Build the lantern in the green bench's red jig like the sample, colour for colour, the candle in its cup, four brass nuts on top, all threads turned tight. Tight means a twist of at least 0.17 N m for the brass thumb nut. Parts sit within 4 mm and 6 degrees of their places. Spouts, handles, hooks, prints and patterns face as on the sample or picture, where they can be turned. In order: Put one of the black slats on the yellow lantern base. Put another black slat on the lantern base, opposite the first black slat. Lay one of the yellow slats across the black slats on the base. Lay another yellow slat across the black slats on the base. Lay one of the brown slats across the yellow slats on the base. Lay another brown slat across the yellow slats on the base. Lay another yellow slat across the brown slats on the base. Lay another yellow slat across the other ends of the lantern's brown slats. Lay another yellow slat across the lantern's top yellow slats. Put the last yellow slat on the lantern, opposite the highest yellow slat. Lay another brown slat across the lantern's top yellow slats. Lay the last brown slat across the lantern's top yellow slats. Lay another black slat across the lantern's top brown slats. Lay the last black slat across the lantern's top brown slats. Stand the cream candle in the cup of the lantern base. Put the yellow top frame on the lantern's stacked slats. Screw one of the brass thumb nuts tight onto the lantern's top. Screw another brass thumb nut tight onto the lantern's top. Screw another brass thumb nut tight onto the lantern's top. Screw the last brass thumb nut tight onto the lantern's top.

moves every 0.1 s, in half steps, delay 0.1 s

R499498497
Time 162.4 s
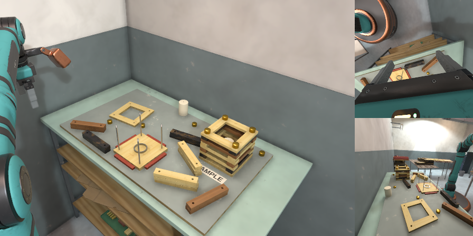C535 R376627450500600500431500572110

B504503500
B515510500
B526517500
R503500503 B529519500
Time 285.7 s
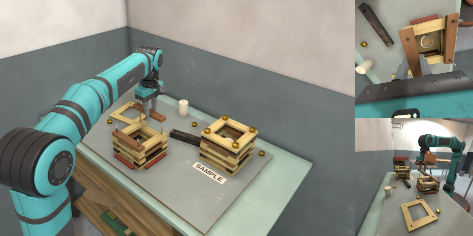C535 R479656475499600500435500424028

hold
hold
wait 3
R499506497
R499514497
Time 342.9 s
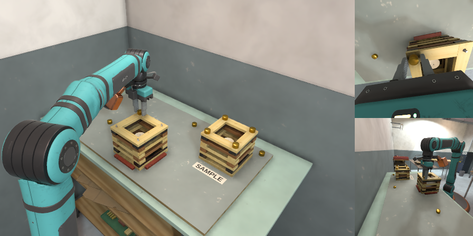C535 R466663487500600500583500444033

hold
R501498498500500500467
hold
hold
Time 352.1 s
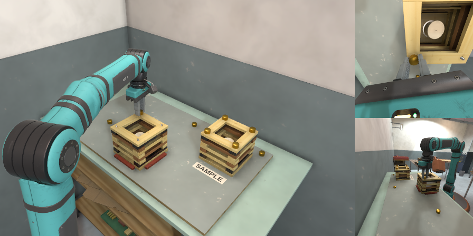C535 R466663487499600500444500417023

R501496498500632500500
R501496498500630500500
R501496498500630500500
R501496498500630500500
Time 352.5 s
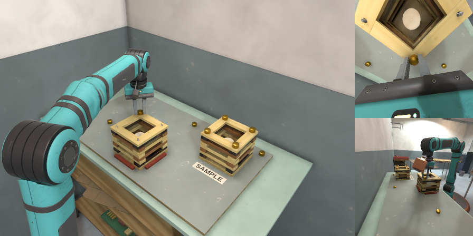C535 R466663487500600500401500486023

R501496498498630499500
R501496498498630499500
R501496498500630500500
R501496498500632500500
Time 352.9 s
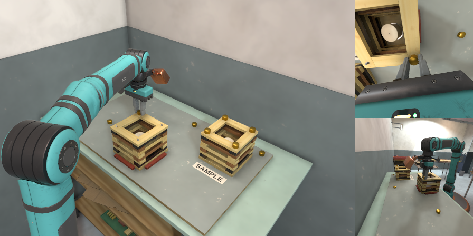C535 R466663487500600500423500563023

R501496498500632500500
R501496498500630500500
R501496496500630500500
R501496496500630500500
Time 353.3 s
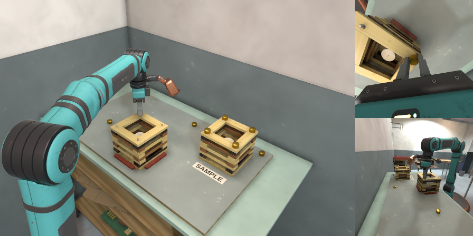C535 R466663487500600500495500600023

R501496496500630500500
R501496496500630500500
R501496496500632500500
R501496496500632500500
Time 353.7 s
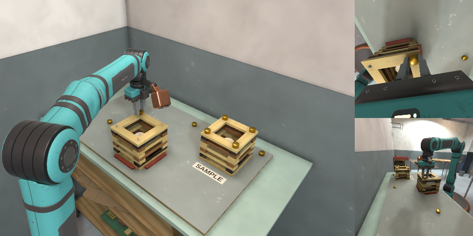C535 R466663487500600500577500563023

R501496496500626500500
R501496496500596500500
R501496496500562500511
R501496496500530500500
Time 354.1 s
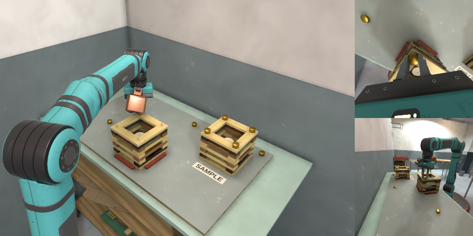C535 R466663487500600500600500505025

hold
hold
hold
hold
R499496497500466500500
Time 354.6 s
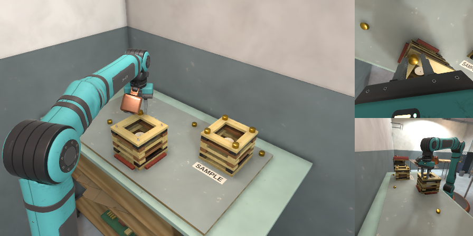C535 R466663487500600500600500500034

R499496497500432500500
R501496498500400500500
R501498496500384500500
R501498496500376500500
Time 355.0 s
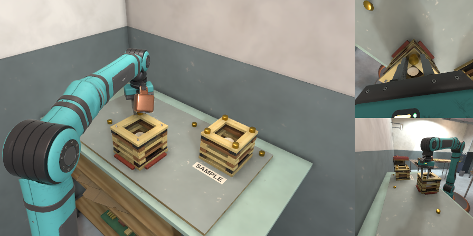C535 R466663487500600499590500543034

R499498496502374501500
R499496497502374501500
R499496497500374500500
R501496498500374500500
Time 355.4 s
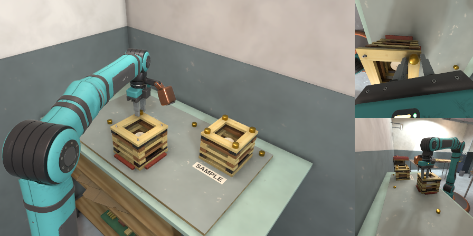C535 R466663487500600500532500595034

R501498498500374500500
R501498498502374501500
R499498496502374501500
R499496496502376501500
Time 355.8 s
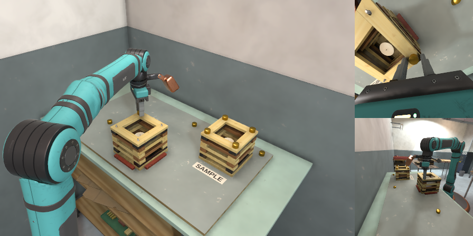C535 R466663487500600499454501589034

R499496496502376501500
R501496498502374501500
R501498498502374501500
R501498498500374500500
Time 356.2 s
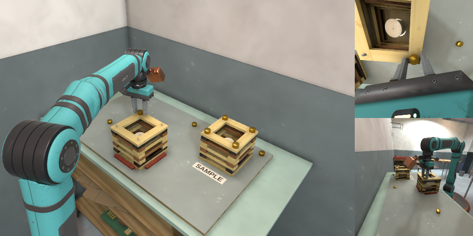C535 R466663487500600500404500529034

R499498497500374500500
R499496497500374500500
R499496497501374503500
R501496496499376502500
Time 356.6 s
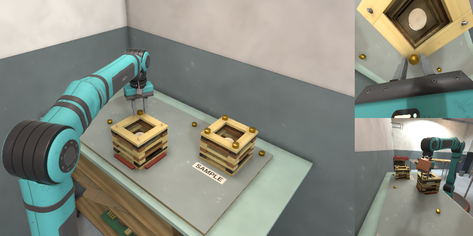C535 R466663487501600500413500451034

R501498496499376502500
R501498498500374500500
R499498497500374500500
R499498497500374500500
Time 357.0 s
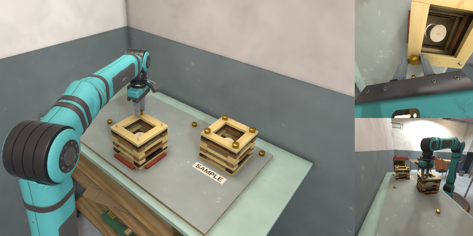C535 R466663487500600500475500403034

R499498497500374500500
R501496498499374502500
R501496496500376500500
R501496496500386500500
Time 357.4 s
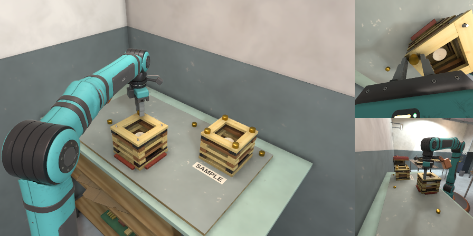C535 R466663487500600500552500415034

R499498497500402500500
R499498497498438499500
R501498498498472499500
hold
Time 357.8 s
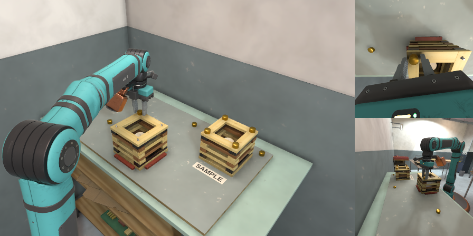C535 R466663487500600500589500454034

R501496498500500500466
hold
hold
hold
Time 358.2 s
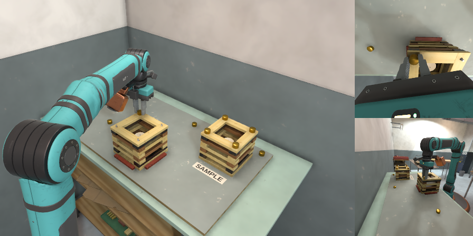C535 R466663487500600499589500455024

R499498496500506500500
R499498496500530500500
R499498496500558500500
R499498496500586500500
R501498496501602498500
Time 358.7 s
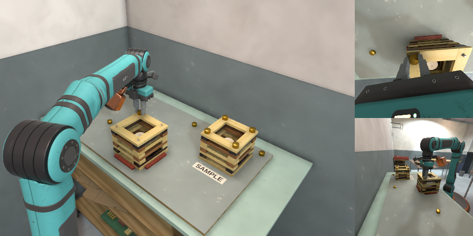C535 R466663487500600500577500437023

R501498498501610498500
R499498497501608498500
R499498497500584500500
R499498497500556500500
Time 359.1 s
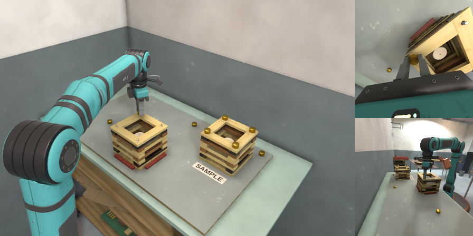C535 R466663487500600500531500405023

R499498497500530500500
hold
hold
R499498497500510500500
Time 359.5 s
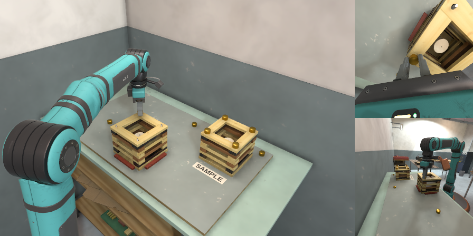C535 R466663487500600500510500400023

hold
hold
R499498497500528500500
R499498497500552500500
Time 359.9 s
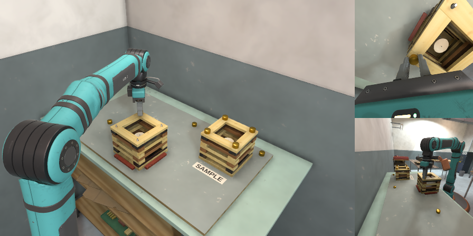C535 R466663487500600500509500400023

R499498497500574500500
R499498497500580500500
R501498498500566500500
R501498498502546501500
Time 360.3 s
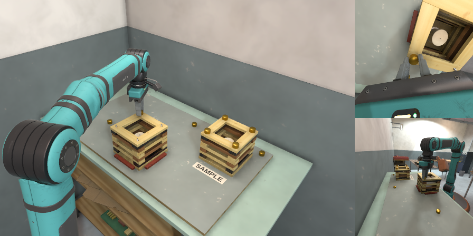C535 R466663487500600500475499403024

R501498498500528500500
hold
hold
hold
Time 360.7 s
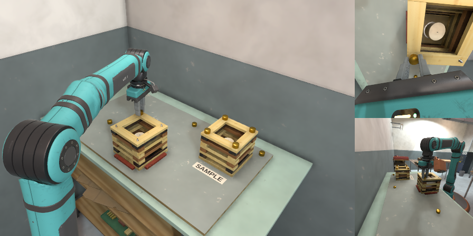C535 R466663487500600500458499409023

R501498498503508499515
hold
hold
R499496497500502500500
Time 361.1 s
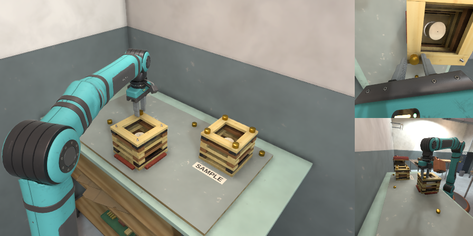C535 R466663487500600500456500410038

R499494497
R499482497
R497468497
R485450505500494500500
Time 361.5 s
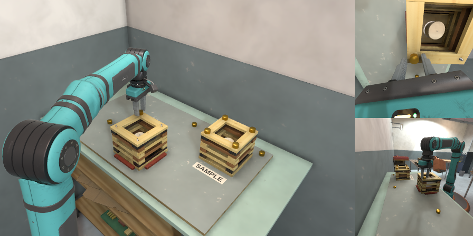C535 R466661487500600500456500410038

R471444517500484500500
R450466533500472500500
R434496542500464500500
R426524548500460500500
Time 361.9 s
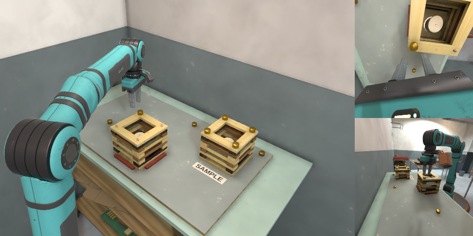C535 R460654491500600500466500406038

R424540547500458500500
R426548548500458500500
R426550548501458503500
R425552550501460503500
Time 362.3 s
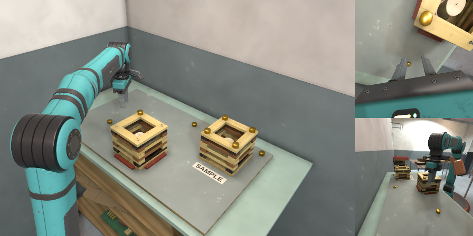C535 R444663502500600500495500400038

R424552547499460502500
R427552544500462500500
R435552541500464500500
R446550534502470501500
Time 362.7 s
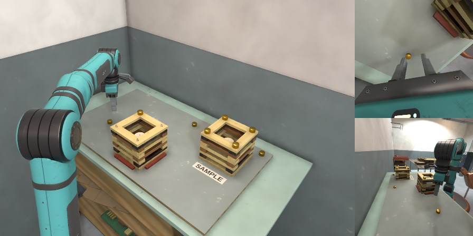C535 R431673511500600499520499402038

R456546527502476501500
R468540518502484501500
R481534510500490500500
R492522504
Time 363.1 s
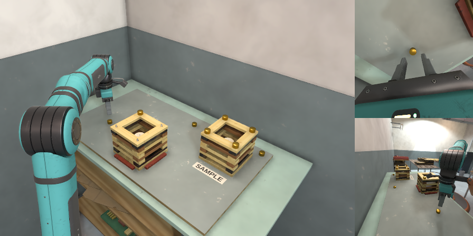C535 R425681515500600500531500405038

R498512499
R499504497
hold
hold
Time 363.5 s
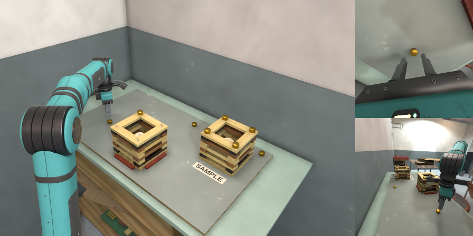C535 R424684515500600500533500405038

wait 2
R501514498
R501532498
R501550498
R499554497
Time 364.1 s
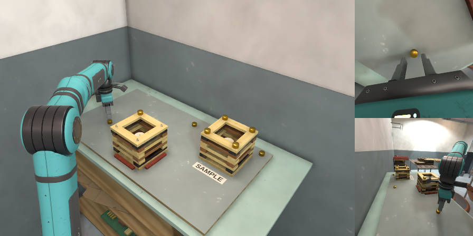C535 R424688515500600500533500405038

R499544497
R499532497
hold
hold
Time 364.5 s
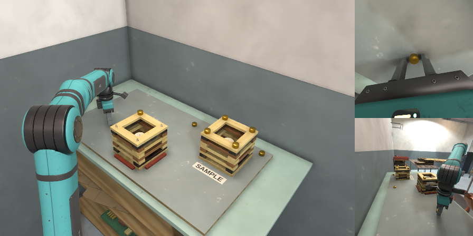C535 R424696515500600500533500405038

R501498496
R501498496502500501462
hold
hold
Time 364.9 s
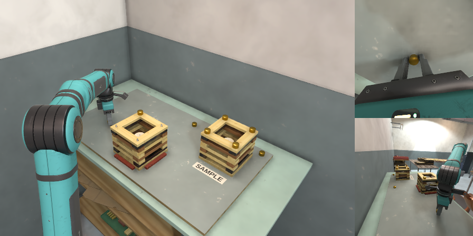C535 R424696515500600500533500405024

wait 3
R499482497
R502464494500498500500
R507436481500492500500
R515416465500486500500
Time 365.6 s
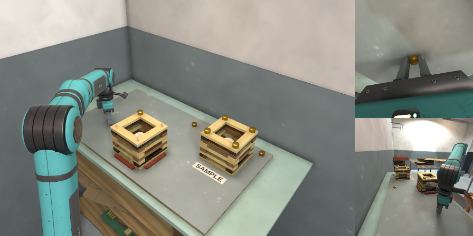C535 R424694515500600500533500406024

R522406444500476500500
R529408425500468500500
R534416415500462500500
R537422407498460499500
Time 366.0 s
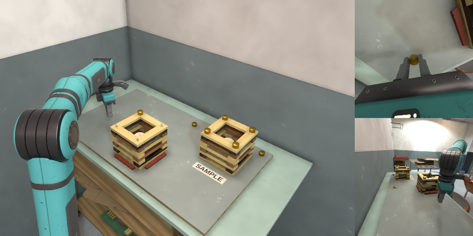C535 R428679507500600500545501411024

R538428405498460499500
R538432403498460499500
R538434403500458500500
R538434403500458500500
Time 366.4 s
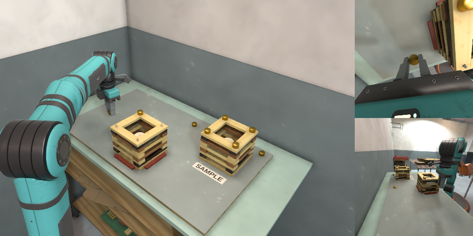C535 R435666490500600500567500425024

R537438407498460499500
R534444415498464499500
R528456427499470497500
R524464438501474498500
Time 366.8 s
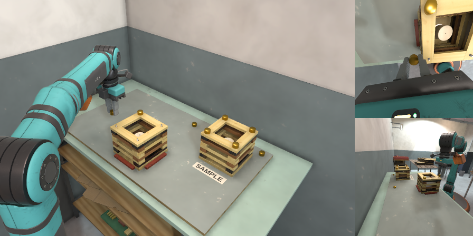C535 R442654472499600500585501447024

R517476453500480500500
R513486464500486500500
R509498480
R503502491
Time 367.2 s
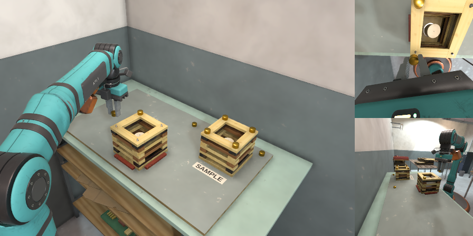C535 R445650464499600500590501457024

hold
hold
hold
hold
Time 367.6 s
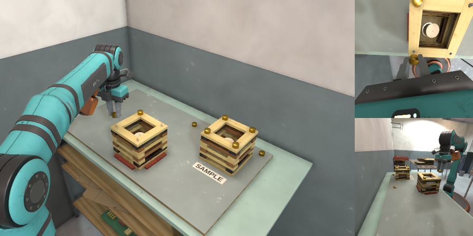C535 R445651463500600500591500458024

hold
R499508497500498500500
R499522497
R499536497
R499542497
R499536496
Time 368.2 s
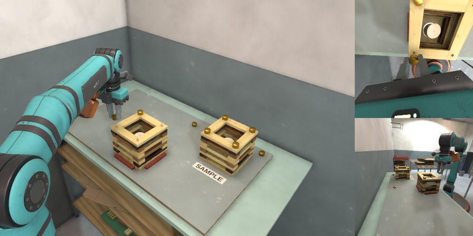C535 R445655464500600500591500459024

R501526498
R501516496
R501512498
R499510497
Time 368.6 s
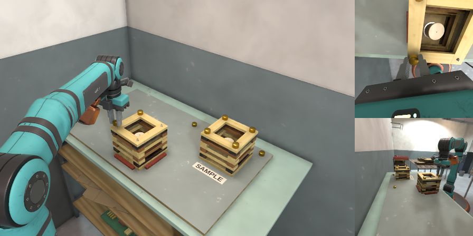C535 R445661463500600500591500459024

R499508497
hold
hold
R501500498500532500500
